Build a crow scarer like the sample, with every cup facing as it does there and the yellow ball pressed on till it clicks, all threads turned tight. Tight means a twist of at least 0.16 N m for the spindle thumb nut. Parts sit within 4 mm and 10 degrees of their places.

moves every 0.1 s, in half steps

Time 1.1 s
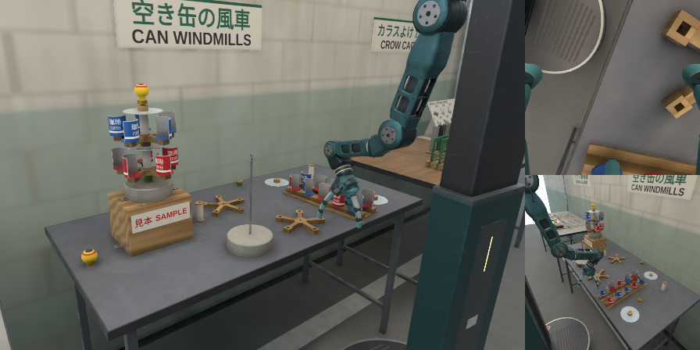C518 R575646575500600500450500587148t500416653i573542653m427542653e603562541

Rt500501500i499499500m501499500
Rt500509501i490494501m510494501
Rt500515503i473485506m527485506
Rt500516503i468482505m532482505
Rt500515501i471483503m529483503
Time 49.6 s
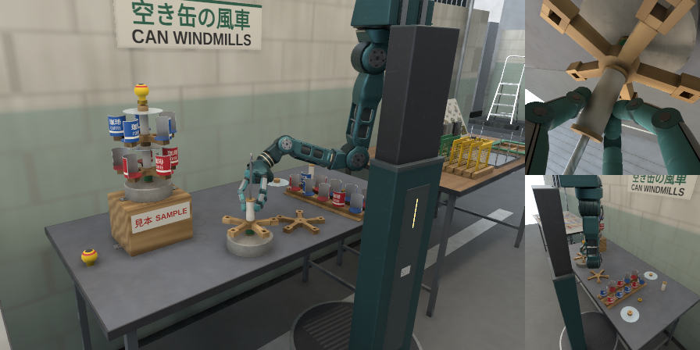C518 R495625541489575435599505489016t500466658i507504651m494503650e583593586

R502504500
hold
hold
Rt500495499i500500501m498501502
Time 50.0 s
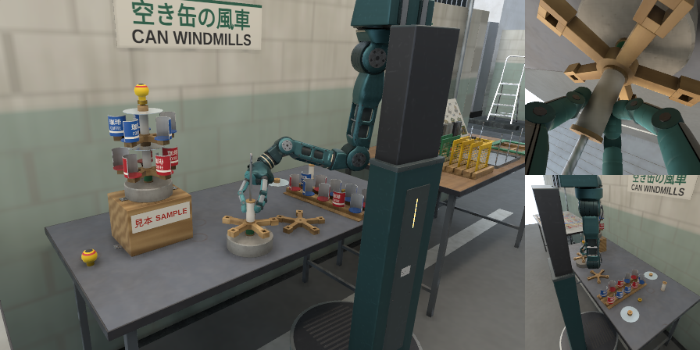C518 R495625541489575435599505489016t500466658i507504651m494503650e584593586

Rt500493500m497502502
Rt500493500
Rt500493500m499501501
Rt500497498m501500500
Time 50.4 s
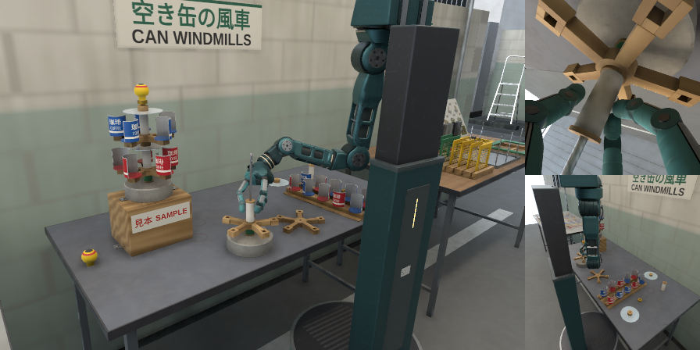C518 R495626541489575435599505489024t500458658i508504652m491505652e584593586

Rt500497498
Rt500497498
Rt500496499
Rt500496498
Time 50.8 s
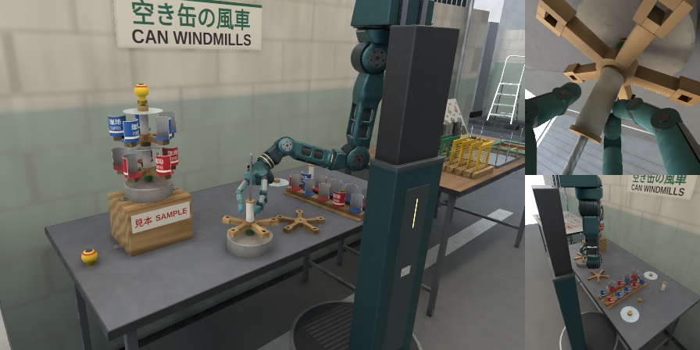C518 R495626541489575435599505489026t500454655i508505652m492505652e584593586

Rt500497498
Rt500496498
Rt500495499
R500498502t500504499i506503500m494503500
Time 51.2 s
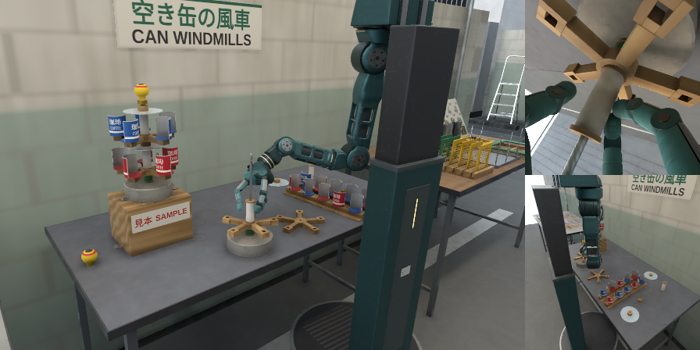C518 R495626541489575435599505489029t500449653i508505652m492505652e584593586

R503484514t500512499
R507470526t500512499
R510458540t500512499
R511452550502500498500t500512500
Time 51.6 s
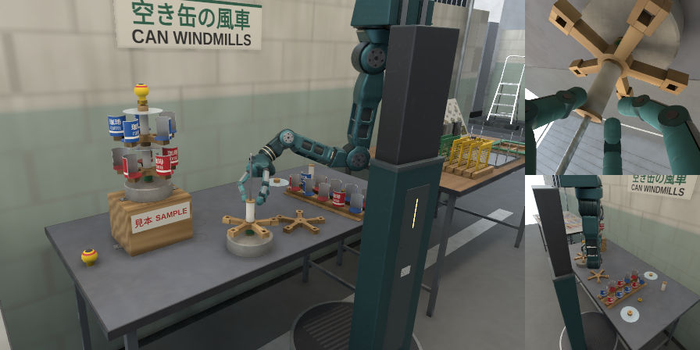C518 R497619548489575435599505489028t500463652i513508652m486508652e584593587

R520452567502504492500t500512500
R529458585501508486500t500511500
R539466600501514482500t500512500
R548472614503518478500
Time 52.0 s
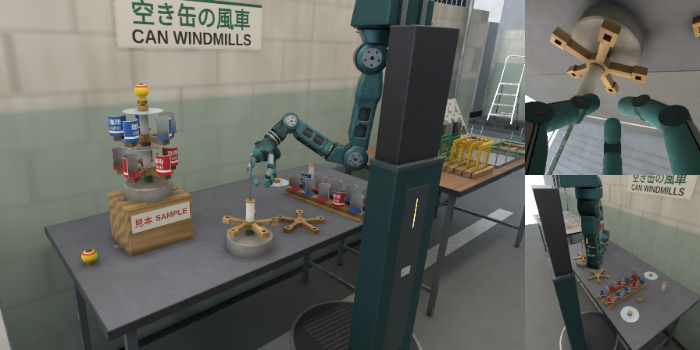C518 R503610566491577437598495481019t500478652i514508652m486508652e584593588

R554482617505522476500t500502499i496497498m505497498
R558490617507526476500t500501500i501500500m500500501
R560496617507530474500t500501500i499500500m501500500
R562500617507534474500t500506499i496498498m504498498
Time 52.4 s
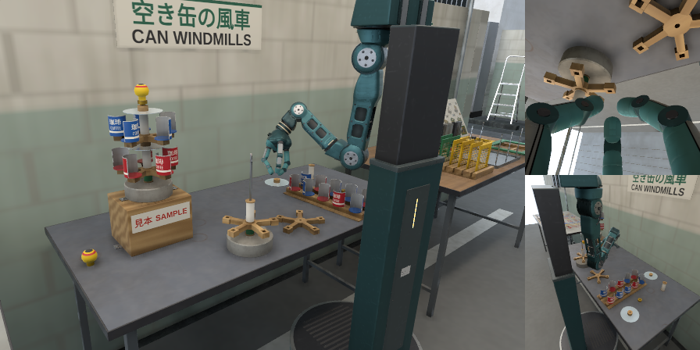C518 R516608591493580441590480461015t500481652i513507652m488507652e584593589

R564502615507538476500t500501500i501501500m499501500
R566502615507542478500t500501500i499500500m500500499
R568504613507546480500t500501501i503502502m497502502
R570506612507550480500i502501501m498501501
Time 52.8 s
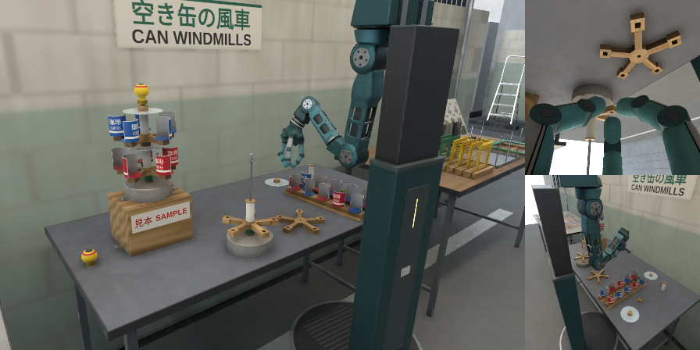C518 R530609615487584448569470434014t500483652i512507652m487507652e584593592

R572506612507552482500
R572504612509556485500
R576504610509558487500
R578504608508560492500
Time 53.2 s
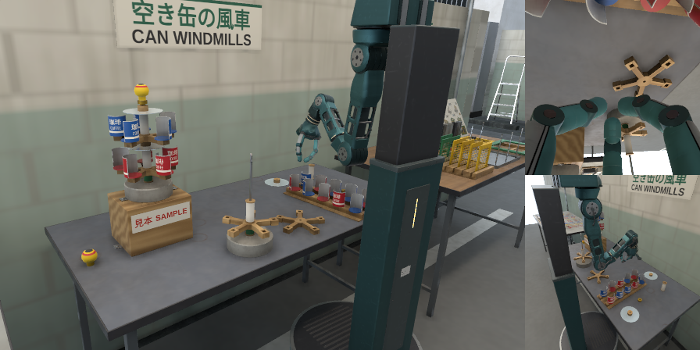C518 R545610639476588459534469412014t500484653i513508652m487508652e585593597

R578504608508562496500
R580504606510562499500
R582504606510564503500
R582502602510564507500
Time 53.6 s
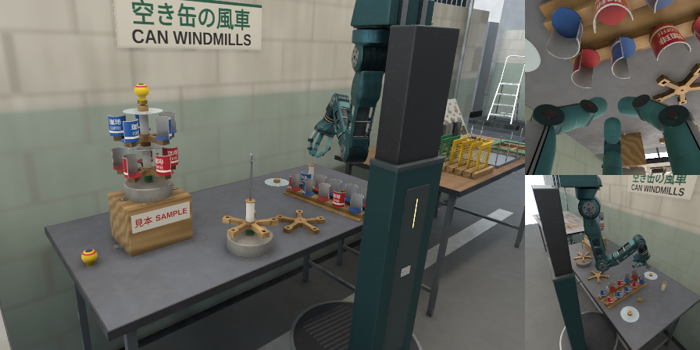C518 R561610661459589479492473404014t500484653i513508652m487508652e587592602

R579502598511562511500
R575500590513556513500
R560500569511544511500
R539500546508530508500
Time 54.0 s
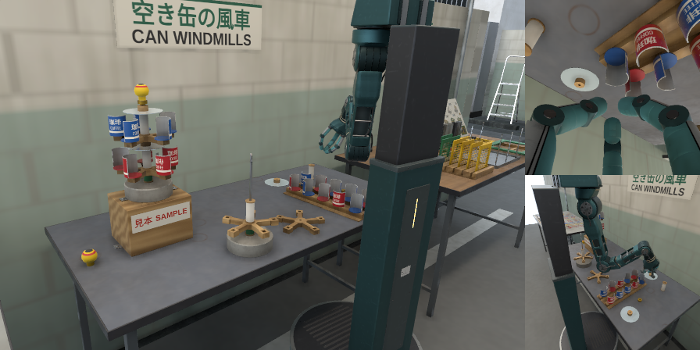C518 R575610678448585502461477411014t500484653i513508652m487508652e591591605

R517500523504516504500
R504500508
hold
hold
hold
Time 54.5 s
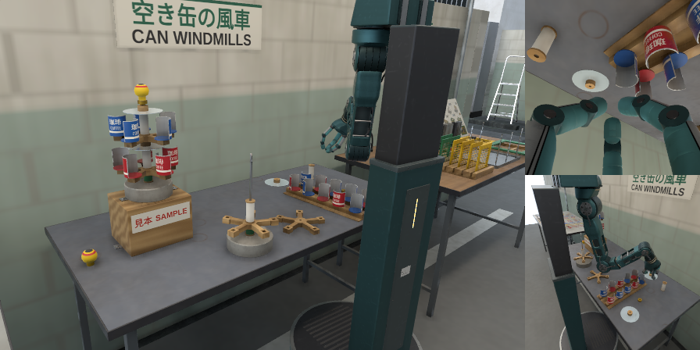C518 R576610680447585505457478412014t500484653i513508652m487508652e591591606

B499500501
B492500507
B478500518
B463499531
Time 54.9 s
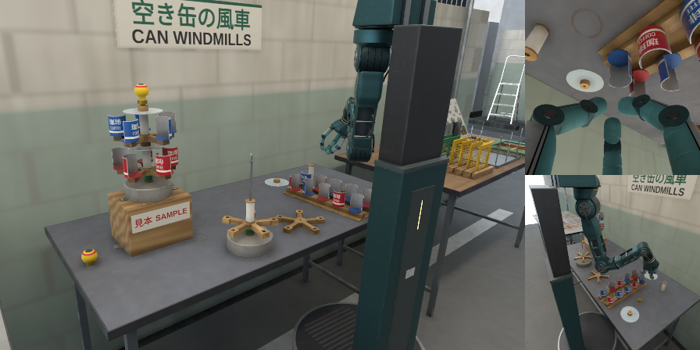C518 R575611676447585503460478411014t500484653i513508652m487508652e593591602

B451498542
B443497548
R502498496 B440497549
B443498546
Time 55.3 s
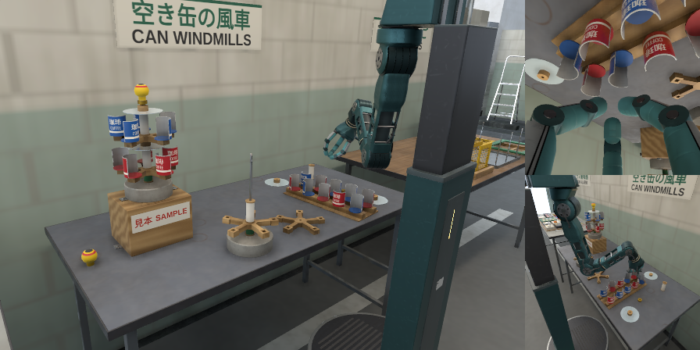C518 R575610650447585496473479406014t500484653i513508652m487508652e602591583

B450498540
B461499533
R498502504 B475499521
B490500508
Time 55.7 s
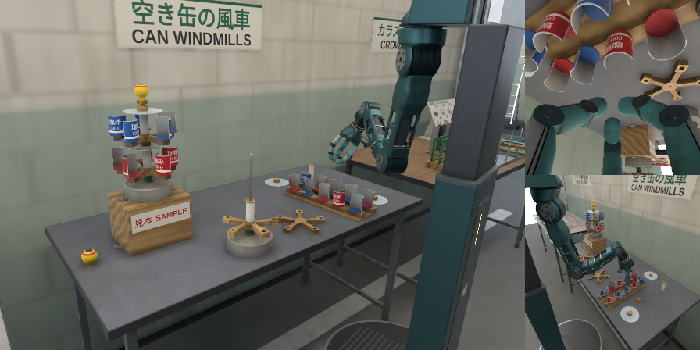C518 R578609636447585492481479404014t500484653i513508652m487508652e610591569

hold
R496504506
hold
hold
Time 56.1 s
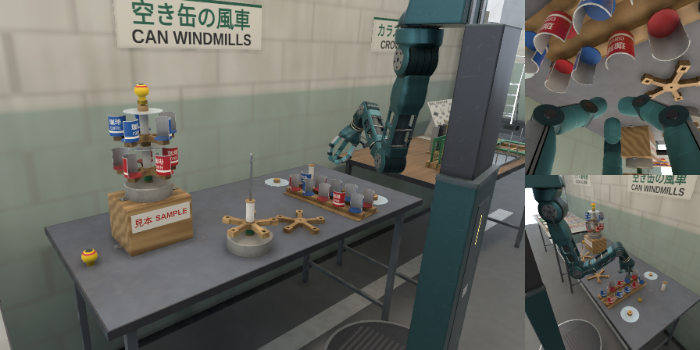C518 R577610637448585491480478404014t500484653i513508652m487508652e611591568

hold
hold
hold
R502504500498502500500
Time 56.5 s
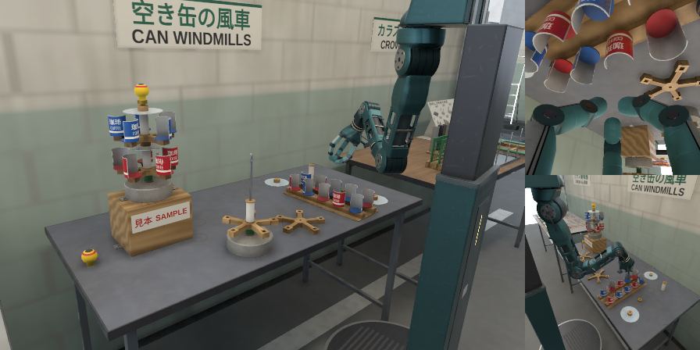C518 R577610637448585491480478404014t500484653i513508652m487508652e611591568

R522516493492508498500
R549532483486516497500
R577548474478528493500
R594560465472538492500
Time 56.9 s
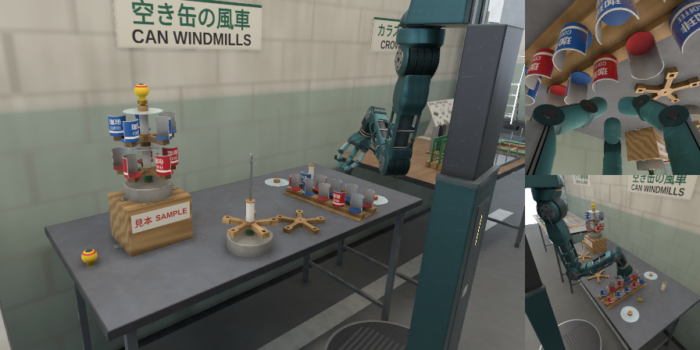C518 R589618633449585489465467412014t500484653i513508652m487508652e613592565

R600566463469542490500
R596566461473542489500
R572556468481532491500
R545542478488520493500
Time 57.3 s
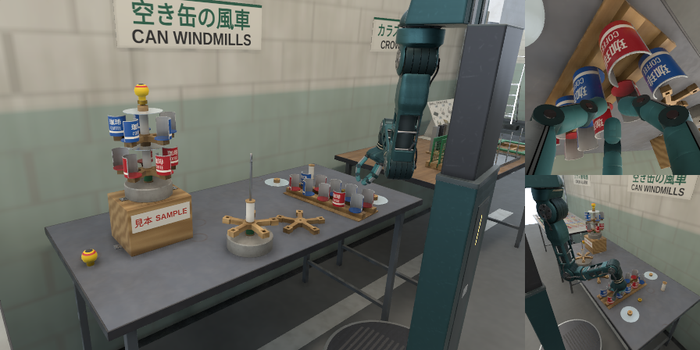C518 R607630625450586488442456431014t500484653i513508652m487508652e614593559

R520522491494510494500
R506508498
hold
hold
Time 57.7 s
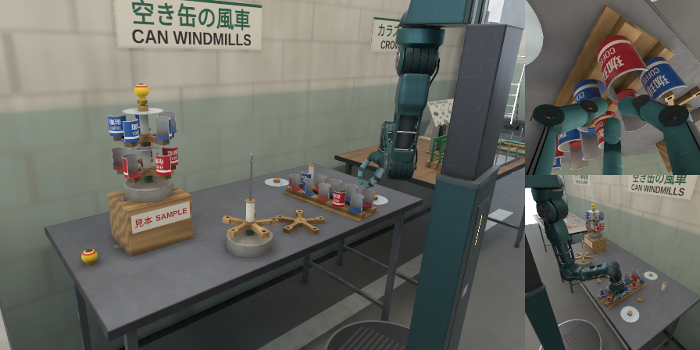C518 R608632625451586487440456433014t500484653i513508652m487508652e614593558

R500518500
R502536500
R500542500
R500534500
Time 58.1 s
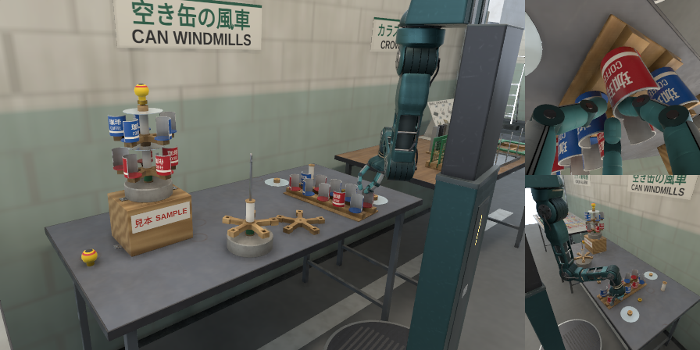C518 R609639625451586487440456433014t500484653i513508652m487508652e614593556

R500520500
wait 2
R500500500
Rt500503500i498499500m502499500
Rt500505500i496498500m504498500
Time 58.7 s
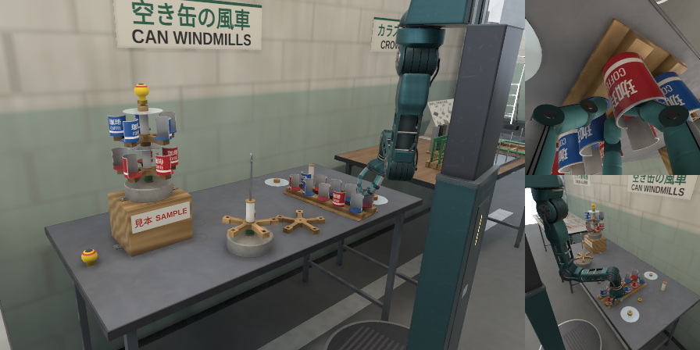C518 R609641625451587487440456433014t500485653i513508652m487508652e614593556

Rt500505500
Rt500505500i496497500m505497500
Rt500505500i495497500m505497500
Rt500505500
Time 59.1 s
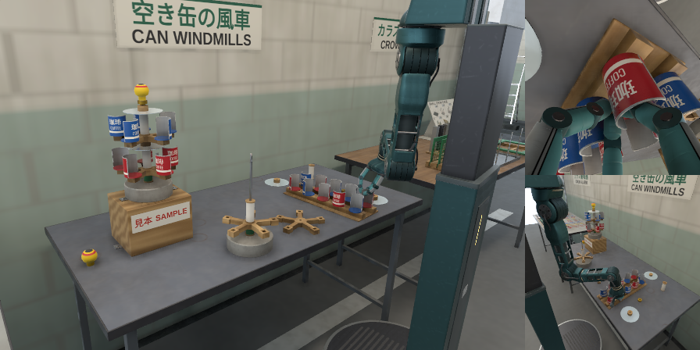C518 R609641625451587487440456433003t500491653i509505653m491505653e614593556

Rt500501499i498499499m501499499
Rt500504497i493496496m506497496
Rt500508495i488493492m511494493
Rt500511494i485491490m514492491
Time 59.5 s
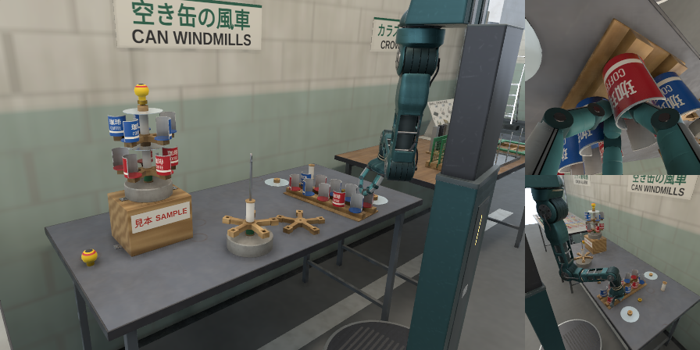C518 R609641625451587487440456433000t500492652i509505653m493504652e614593556

hold
Rm511494493
hold
Rt500507496
hold
R500496500
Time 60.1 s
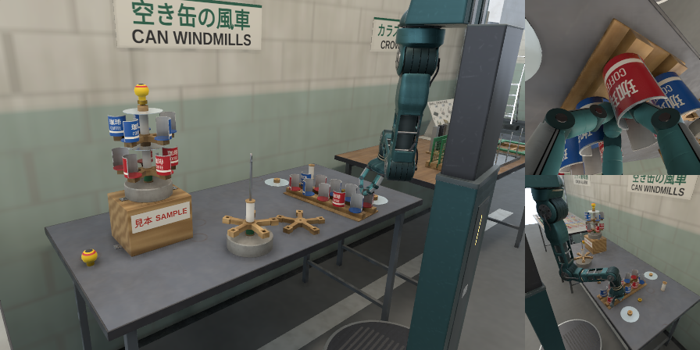C518 R609641625451587487440456433000t500495651i509505653m495503651e614593556

R500476500
R498454500500498500500m510495493
R494444498502484496500m510496494
R490442499503466490500m510496494
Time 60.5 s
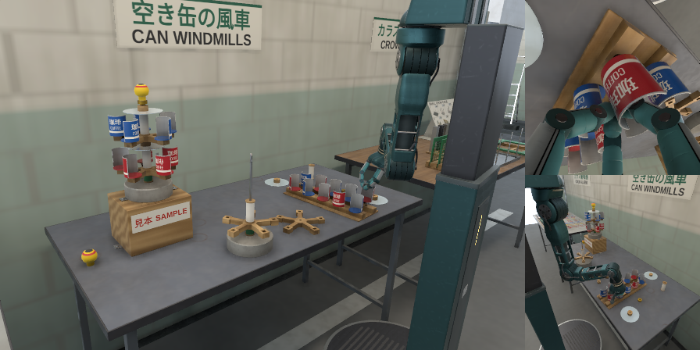C518 R608633624453587486442458430000t500495651i509505653m495503651e614593557

R478438497505446488500i484491490m510496495
R464438494503432488500m510497495
R445444489502426492500t501506497m510497495
R427452484500426496500t501506497m510497494
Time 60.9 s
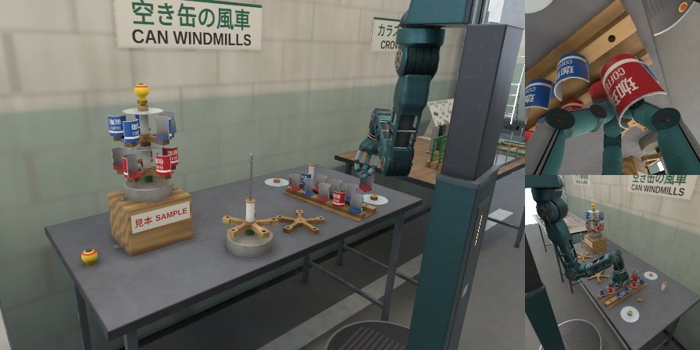C518 R601621623471591471476464410000t500495651i509505653m495503651e613592565

R403460475496430502500t501506497i484490489m510497494
R384466468492436508500t501506497m510497494
R376476463489446511500t501506497m510498495
R374486461485460511500t501506497i484490489m510498495
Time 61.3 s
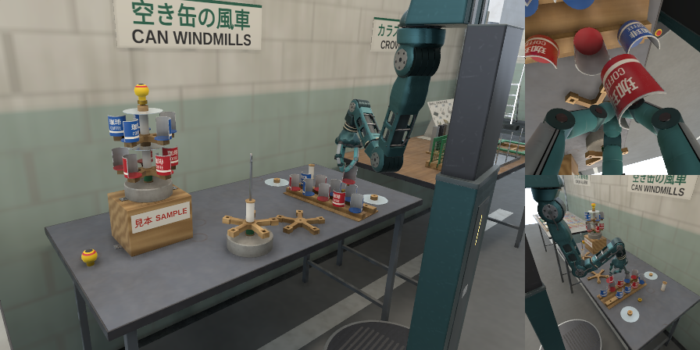C518 R579613616486589457521460411000t500495651i509505653m495503651e607590571

R372494457482472509500t501506497i484490489m510498495
R371496455482484507500t501506497i484490489m510498495
R373498451482494503500t501506497i484490489m510498495
R375500447482502499500t501506497i483490489m510498495
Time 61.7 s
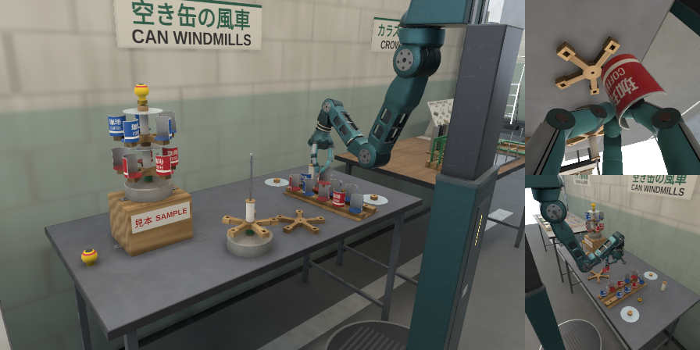C518 R553612606490583445535451420000t500495651i509505653m495503651e596588575

R377502444482508495500t501506497m510499495
R377502444485514491500t501506497m510499495
R379504442489520489500t501506497m510499495
R379504440493524488500t501506497i483490488m510499495
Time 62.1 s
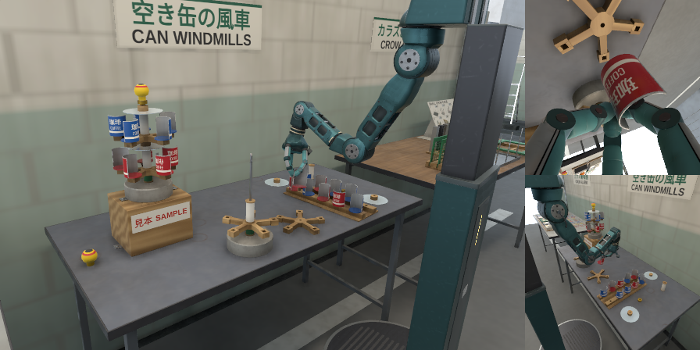C518 R527612593491577437526440424000t500495651i509505653m495503651e582583576

R380504436497526488500t501506497i483489488m510499495
R382504434501528488500t501505497m510499495
R384506432505532490500t501505497i483489488m510500495
R388506430510534491500t501505497i483489488m509500495
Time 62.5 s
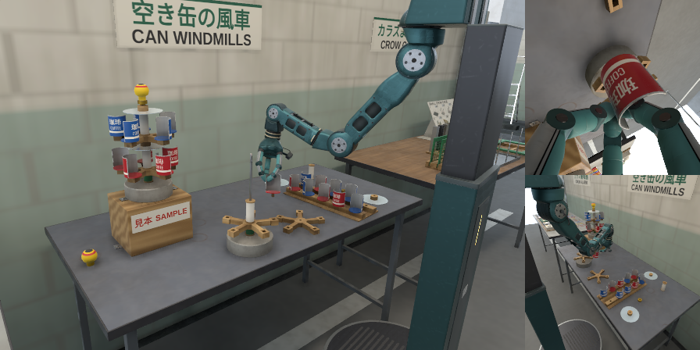C518 R502613580486578439505439421000t500495651i509505653m495503651e567576572

R390508428514536495500t501505497i483489488m509500495
R392508424518538499500t501505498i483489488m509500496
R398508419522538505500t501505498i483489488m509500496
R408508419525536511500t501505497m509500496
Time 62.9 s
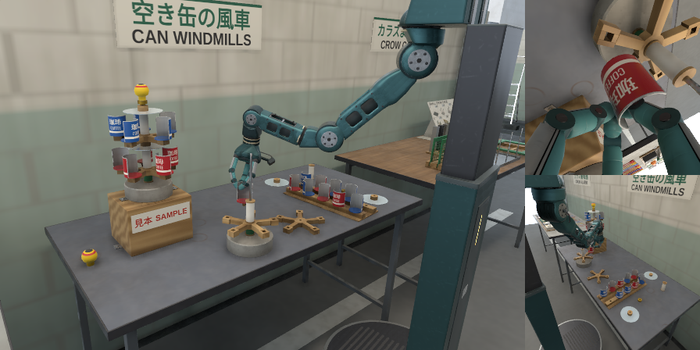C518 R478615564473585455482449416000t500495651i509505653m495503651e555569562

R434506435519526513500t502505497i483489488m509500496
R462502458513516511500t502505497i483489487m509501496
R483502483506508506500t501505497i483489487m509501496
Rt501505497i483489487m509501496
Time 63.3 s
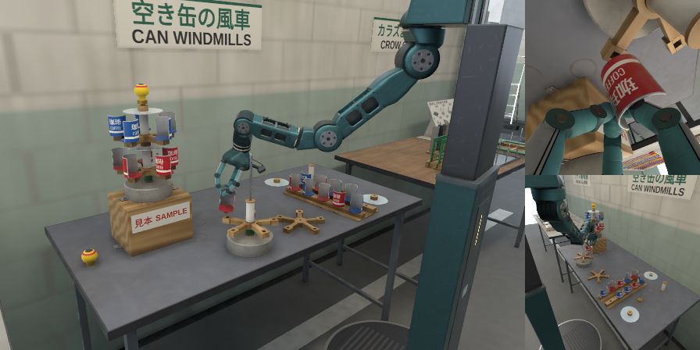C518 R468616554462587468474457414000t500495651i509505652m495503651e551567553

Rt501505498i483489488m509501497
Rt501505498i483489488m509501496
Rt501505498i483489488m509501496
R500504500496498494500t501505497i483489488m509501496
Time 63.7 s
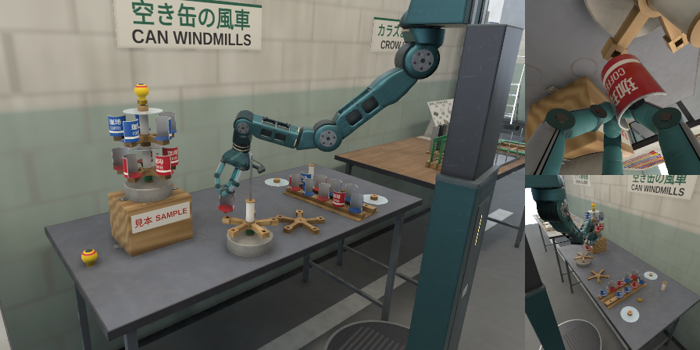C518 R468616554462587468474457414000t500495651i509505652m495503651e551567553

R498510502493496488500t501505497i483489488m509501496
R496512504493496486500t501505497i483489488m509501496
R498514504495496486500t501505497i483489488m509501496
R500518502t501505498i483489488m509501497
